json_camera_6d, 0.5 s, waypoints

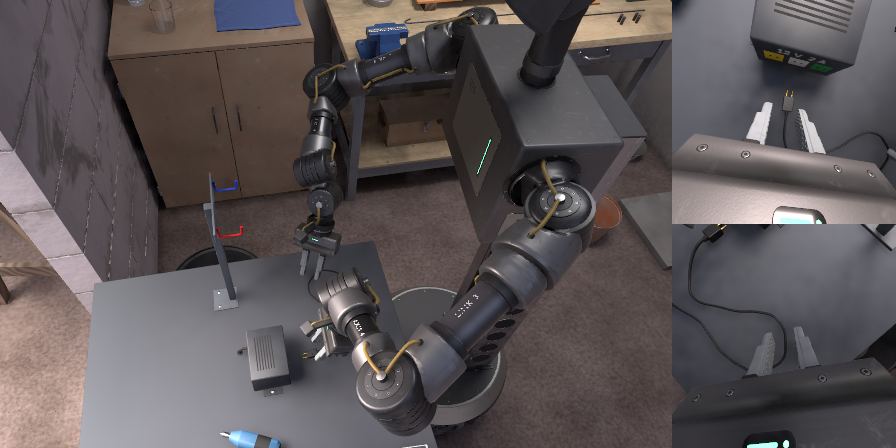R -65 125 1280, -19 89 42, -94 -29 18, 28. L -39 284 1135, -40 60 69, -20 -79 58, 34. Camera 1975, 3 -60 -80
{"right": {"position": [-0.065, 0.125, 1.280], "rotation": [-0.286, 0.357, -0.889, -0.938, -0.292, 0.184], "gripper": 0.028}, "left": {"position": [-0.039, 0.284, 1.135], "rotation": [-0.897, -0.091, -0.432, -0.197, -0.792, 0.577], "gripper": 0.034}}

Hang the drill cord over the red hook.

{"right": {"position": [-0.069, 0.146, 1.290], "rotation": [-0.282, 0.354, -0.892, -0.938, -0.297, 0.179], "gripper": 0.028}, "left": {"position": [0.000, 0.300, 1.043], "rotation": [-0.898, -0.090, -0.431, -0.198, -0.791, 0.579], "gripper": 0.034}}
